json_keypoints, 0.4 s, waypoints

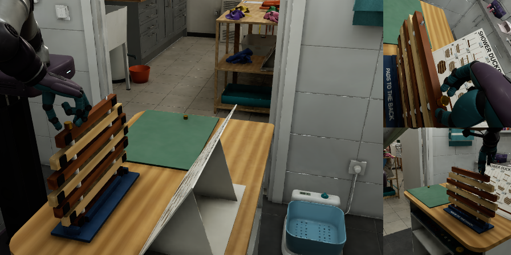R 499 -443 297, 0 0 -100, 63 77 0, 28, tips 15 25 124, 23 69 125, 6 68 125, -10 40 66, -22 39 60. Base. Camera 1011 -1160 689, -26 86 -44, 96 28 0
{"arm": {"points": [499.5, -443.2, 417.0, 483.8, -461.6, 297.1, 514.3, -424.4, 297.0], "thumb": [15.1, 25.3, 124.2], "index": [23.5, 68.5, 125.0], "middle": [6.4, 68.3, 124.9], "ring": [-9.9, 40.3, 65.9], "little": [-21.5, 39.2, 59.5]}, "base": [0.0, 0.0, 0.000]}

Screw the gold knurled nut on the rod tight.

{"arm": {"points": [499.7, -444.3, 416.0, 487.1, -458.9, 296.0, 511.3, -429.4, 296.0], "thumb": [15.2, 31.4, 124.2], "index": [23.5, 63.1, 125.0], "middle": [6.4, 62.6, 125.0], "ring": [-9.9, 40.9, 65.9], "little": [-21.3, 39.1, 59.4]}, "base": [0.0, 0.1, 0.000]}
